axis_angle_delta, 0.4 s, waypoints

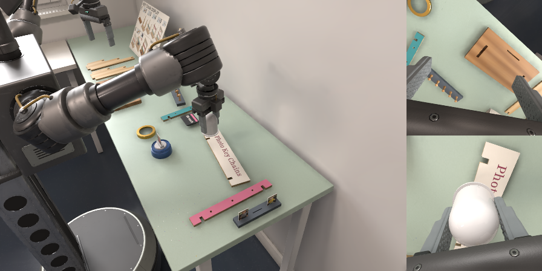R 528 -241 112, 1 0 -100, 96 27 1, 53. L 340 200 335, 0 0 -100, -36 93 1, 110. Camera 116 -918 710, 38 68 -63, 84 -53 -6

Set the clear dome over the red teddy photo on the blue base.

right position: -14.1 8.7 1.2; rotation: 0.03 0.05 1.00 10.6; gripper: 5.0
left position: 0.0 0.0 0.0; rotation: 0.35 -0.92 -0.19 0.1
